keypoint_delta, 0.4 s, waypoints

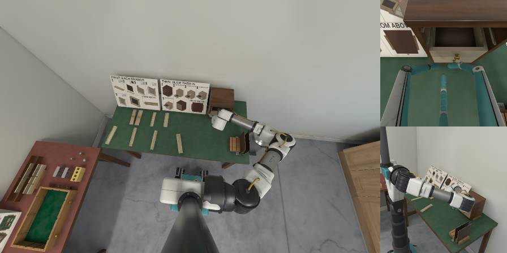R 209 1068 547, 7 82 57, 81 29 -50, 28, tips 0 -21 200, 17 10 200, -17 10 199. Base. Camera 1180, 0 92 40, 100 0 0

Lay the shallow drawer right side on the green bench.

R487501495495503496504503492t500498500i503502500m497502501 B500500500
